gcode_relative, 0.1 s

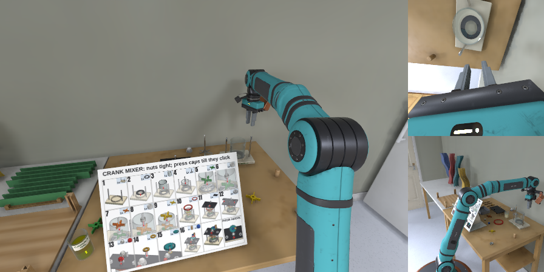R 835 71 1003, 0 0 -100, 83 56 0, 26. Base. Camera -66 252 1393, 88 6 -47, 7 -100 -1

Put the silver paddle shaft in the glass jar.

G91 G1 X1.4 Y22.2 Z-1.2 A0.0 B0.0 C-2.5 S25.8
